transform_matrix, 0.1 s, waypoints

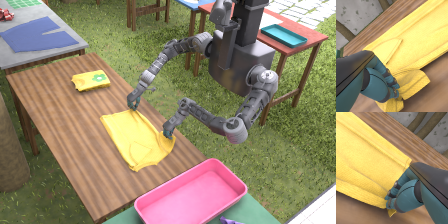R 448 -364 32, -4 0 -100, 99 -12 -4, 0, tips 14 42 124, 22 51 126, 3 50 125, -13 47 122. L 423 -30 51, -4 1 -100, -99 12 4, 0, tips 15 -40 125, 22 -51 126, 8 -51 126, -12 -47 121. Base. Camera 1296 1011 1335, -49 -60 -63, -80 59 6
right matrix: 0.120 0.992 -0.038 0.448 0.993 -0.120 0.004 -0.364 -0.001 -0.038 -0.999 0.032; gripper: 0.000; thumb: 0.014 0.042 0.124; index: 0.022 0.051 0.126; middle: 0.003 0.050 0.125; ring: -0.013 0.047 0.122
left matrix: -0.123 -0.992 -0.037 0.423 -0.992 0.122 0.012 -0.030 -0.008 0.039 -0.999 0.051; gripper: 0.000; thumb: 0.015 -0.040 0.125; index: 0.022 -0.051 0.126; middle: 0.008 -0.051 0.126; ring: -0.012 -0.047 0.121
base: 0.000 0.000 0.000

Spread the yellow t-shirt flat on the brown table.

right matrix: 0.120 0.992 -0.041 0.460 0.993 -0.120 0.006 -0.365 0.001 -0.042 -0.999 0.046; thumb: 0.021 0.085 0.098; index: 0.018 0.024 0.111; middle: 0.005 0.037 0.117; ring: -0.013 0.048 0.122
left matrix: -0.122 -0.989 -0.088 0.459 -0.993 0.121 0.014 -0.032 -0.004 0.089 -0.996 0.081; thumb: 0.021 -0.083 0.099; index: 0.018 -0.024 0.111; middle: 0.005 -0.038 0.118
